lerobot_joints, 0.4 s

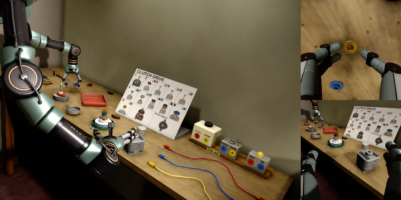R joints -4 32 51 -49 84 135, 406 -322 138, 49 87 -7, 87 -48 14, 126, tips 0 -75 146, 12 74 147, -12 74 147. L joints 5 33 70 34 -76 -19, 423 487 43, 2 0 -100, -99 14 -2, 38, tips 0 28 146, 12 -27 147, -12 -27 147. Torso joints 945. Base. Camera 41 -1130 599, 49 81 -33, 87 -46 17
{"right_j1.pos": -4.3, "right_j2.pos": 31.9, "right_j3.pos": 50.6, "right_j4.pos": -49.4, "right_j5.pos": 83.8, "right_j6.pos": 135.4, "right_grip.pos": 100, "right_thumb_x.pos": 0.0, "right_thumb_y.pos": -74.9, "right_thumb_z.pos": 145.6, "right_index_x.pos": 11.5, "right_index_y.pos": 73.6, "right_index_z.pos": 146.7, "right_middle_x.pos": -11.5, "right_middle_y.pos": 73.6, "right_middle_z.pos": 146.7, "left_j1.pos": 4.5, "left_j2.pos": 33.1, "left_j3.pos": 70.0, "left_j4.pos": 34.0, "left_j5.pos": -76.4, "left_j6.pos": -19.4, "left_grip.pos": 30, "left_thumb_x.pos": 0.0, "left_thumb_y.pos": 28.1, "left_thumb_z.pos": 145.6, "left_index_x.pos": 11.5, "left_index_y.pos": -27.2, "left_index_z.pos": 146.6, "left_middle_x.pos": -11.5, "left_middle_y.pos": -27.1, "left_middle_z.pos": 146.9, "t1.pos": 945.0, "forward.pos": 0.0, "left.pos": 0.0, "turn_left.pos": 0.0}

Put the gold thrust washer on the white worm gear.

{"right_j1.pos": -4.2, "right_j2.pos": 31.9, "right_j3.pos": 50.5, "right_j4.pos": -49.5, "right_j5.pos": 83.8, "right_j6.pos": 135.4, "right_grip.pos": 100, "right_thumb_x.pos": 0.0, "right_thumb_y.pos": -74.9, "right_thumb_z.pos": 145.6, "right_index_x.pos": 11.5, "right_index_y.pos": 73.6, "right_index_z.pos": 146.8, "right_middle_x.pos": -11.5, "right_middle_y.pos": 73.6, "right_middle_z.pos": 146.8, "left_j1.pos": 5.1, "left_j2.pos": 32.1, "left_j3.pos": 67.9, "left_j4.pos": 33.2, "left_j5.pos": -74.9, "left_j6.pos": -20.3, "left_grip.pos": 30, "left_thumb_x.pos": 0.0, "left_thumb_y.pos": 27.7, "left_thumb_z.pos": 144.9, "left_index_x.pos": 11.5, "left_index_y.pos": -27.8, "left_index_z.pos": 146.4, "left_middle_x.pos": -11.5, "left_middle_y.pos": -27.0, "left_middle_z.pos": 147.0, "t1.pos": 945.0, "forward.pos": 0.0, "left.pos": 0.0, "turn_left.pos": 0.0}
